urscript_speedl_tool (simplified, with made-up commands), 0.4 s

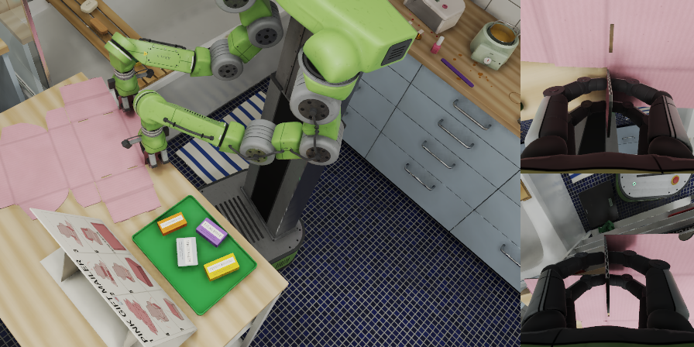R -240 1297 1028, -1 100 0, 47 0 -88, 0, tips 18 -8 130, 18 6 131, -18 6 130, -18 -9 131. L -134 1297 828, 0 100 0, -47 0 88, 0, tips 18 8 130, 18 -7 130, -18 -7 131, -18 7 130. Base. Camera 2157, 13 84 52, 99 -15 0

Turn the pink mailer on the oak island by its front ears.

right: speedl(in_tool([0.053, 0.012, -0.002, 0.00, 0.01, 0.22]), a=5)
right: rq_move(255)
right: set_thumb([0.000, 0.000, 0.000])
right: set_index([0.000, 0.000, 0.000])
right: set_middle([0.000, 0.000, 0.000])
right: set_ring([0.000, 0.000, 0.000])
left: speedl(in_tool([-0.009, -0.008, 0.002, -0.01, 0.01, 0.21]), a=5)
left: rq_move(255)
left: set_thumb([0.000, 0.000, 0.000])
left: set_index([0.000, 0.000, 0.000])
left: set_middle([0.000, 0.000, 0.000])
left: set_ring([0.000, 0.000, 0.000])
set_base([0.000, 0.000, 0.000])
